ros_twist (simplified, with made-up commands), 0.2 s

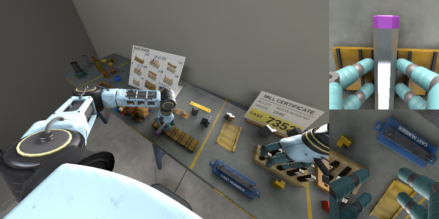R 401 -240 180, 0 0 -100, -40 91 0, 35, tips 18 -26 131, 19 25 131, -19 25 131, -19 -25 131. L 426 208 26, 1 9 -100, -13 -99 -9, 26, tips 19 22 131, 19 -20 131, -19 -21 131, -19 23 131. Base. Head 29 50. Camera 120 36 579, 57 31 -76, 48 -88 0

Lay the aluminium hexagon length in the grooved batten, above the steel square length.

right_twist: {linear: {x: 0.000, y: 0.000, z: 0.000}, angular: {x: 0.00, y: 0.00, z: 0.00}}
right_gripper: {position: 0.034}
right_thumb: {thumb_x: 0.000, thumb_y: 0.000, thumb_z: 0.000}
right_index: {index_x: 0.000, index_y: 0.000, index_z: 0.000}
right_middle: {middle_x: 0.000, middle_y: 0.000, middle_z: 0.000}
right_ring: {ring_x: 0.000, ring_y: 0.000, ring_z: 0.000}
left_twist: {linear: {x: 0.001, y: 0.000, z: -0.002}, angular: {x: -0.02, y: 0.00, z: -0.01}}
left_gripper: {position: 0.029}
left_thumb: {thumb_x: 0.000, thumb_y: 0.009, thumb_z: -0.005}
left_index: {index_x: 0.000, index_y: -0.019, index_z: -0.001}
left_middle: {middle_x: 0.000, middle_y: 0.011, middle_z: 0.000}
left_ring: {ring_x: 0.000, ring_y: 0.000, ring_z: 0.000}
cmd_vel: {linear: {x: 0.000, y: 0.000}, angular: {z: 0.00}}
head: {pan: 0.00, tilt: 0.00}
